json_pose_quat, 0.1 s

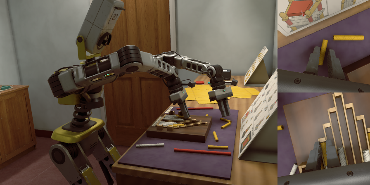R 463 113 62, 35 1 -94, 5 -100 0, 11. L 623 220 48, 28 -19 -94, -55 -83 0, 17. Base. Camera 774 -1024 457, -42 88 -23, 90 42 -6
{"right": {"position": [0.463, 0.113, 0.062], "rotation": [0.003, -0.984, -0.024, -0.175], "gripper": 0.011}, "left": {"position": [0.623, 0.220, 0.048], "rotation": [0.049, 0.943, -0.284, 0.166], "gripper": 0.017}, "base": [0.000, 0.000, 0.000]}

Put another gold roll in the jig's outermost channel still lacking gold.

{"right": {"rotation": [0.005, -0.985, -0.023, -0.173], "gripper": 0.021}}
